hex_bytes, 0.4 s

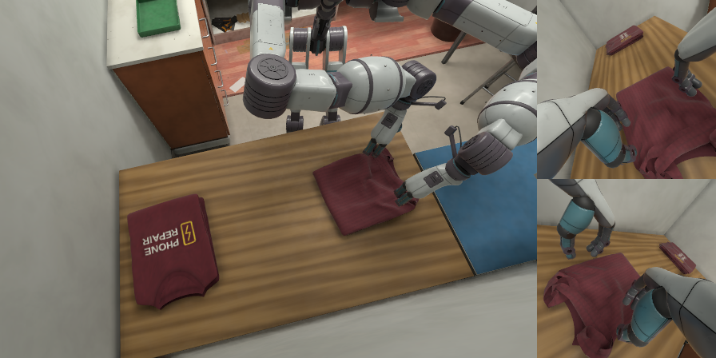R 352 865 501, 11 99 10, -66 15 -73, 42, tips 21 29 153, 30 91 154, 6 91 154. L 425 865 324, 13 99 10, 89 -16 43, 42, tips 22 -29 153, 30 -90 155, 6 -92 154. Base. Camera 1801, -4 92 40, 100 5 0

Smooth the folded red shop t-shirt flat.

8478429947BD8648D4C0E7FF83F80280079A8078017AC80581981098D84A84B88FC158087BF80380086680580184A805800800800
